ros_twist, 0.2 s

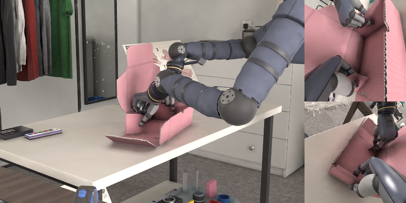R 539 -62 48, 0 -17 -98, 2 98 -17, 0, tips 14 37 125, 20 55 124, 6 46 61, -10 43 56, -22 41 51. L 579 133 39, 40 6 -91, -57 80 -20, 0, tips 14 -44 121, 16 -55 124, 6 -46 62, -10 -43 56, -22 -42 51. Base. Camera -44 1423 413, 40 -89 -21, -91 -41 0

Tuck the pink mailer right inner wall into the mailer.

right_twist: {linear: {x: 0.000, y: -0.009, z: -0.046}, angular: {x: -0.16, y: 0.00, z: -0.02}}
right_gripper: {position: 0.000}
right_thumb: {thumb_x: 0.008, thumb_y: -0.003, thumb_z: 0.001}
right_index: {index_x: 0.001, index_y: -0.002, index_z: -0.005}
right_middle: {middle_x: 0.000, middle_y: 0.000, middle_z: 0.000}
right_ring: {ring_x: 0.000, ring_y: 0.000, ring_z: 0.000}
right_little: {little_x: 0.000, little_y: 0.000, little_z: 0.000}
left_twist: {linear: {x: 0.000, y: 0.000, z: 0.000}, angular: {x: 0.00, y: 0.00, z: 0.00}}
left_gripper: {position: 0.000}
left_thumb: {thumb_x: 0.000, thumb_y: 0.000, thumb_z: 0.000}
left_index: {index_x: 0.000, index_y: 0.000, index_z: 0.000}
left_middle: {middle_x: 0.000, middle_y: 0.000, middle_z: 0.000}
left_ring: {ring_x: 0.000, ring_y: 0.000, ring_z: 0.000}
left_little: {little_x: 0.000, little_y: 0.000, little_z: 0.000}
cmd_vel: {linear: {x: 0.000, y: 0.000}, angular: {z: 0.00}}
